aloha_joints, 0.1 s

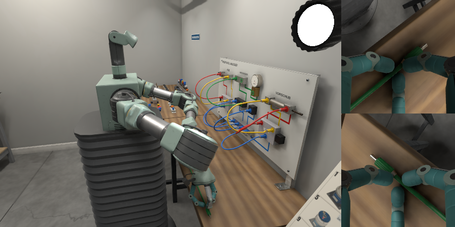R joints 88 63 -124 133 93 -113 25, 315 -411 4, 1 -47 -88, 0 88 -47, 15, tips 0 -16 132, 13 7 132, -13 7 132. L joints 74 -11 -104 95 135 -138 71, 318 -43 4, 1 47 -88, 3 88 47, 14, tips 0 15 132, 13 -7 132, -13 -7 132. Torso joints 394. Base. Camera 95 -955 610, 16 92 -35, 98 -18 -4
[1.293, -0.200, -1.810, 1.657, 2.349, -2.410, 1.237, 0.10, 0.000, 0.015, 0.132, 0.013, -0.007, 0.132, -0.013, -0.007, 0.132, 1.530, 1.104, -2.166, 2.323, 1.619, -1.970, 0.428, 0.10, 0.000, -0.016, 0.132, 0.013, 0.007, 0.132, -0.013, 0.007, 0.132, 0.394, 0.000, 0.000, 0.000]

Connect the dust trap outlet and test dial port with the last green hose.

[1.288, -0.199, -1.812, 1.654, 2.346, -2.411, 1.235, 0.05, 0.000, 0.012, 0.133, 0.009, -0.006, 0.133, -0.010, -0.006, 0.133, 1.526, 1.105, -2.167, 2.321, 1.614, -1.968, 0.428, 0.06, 0.000, -0.011, 0.133, 0.010, 0.006, 0.133, -0.010, 0.006, 0.133, 0.393, 0.000, 0.000, 0.000]
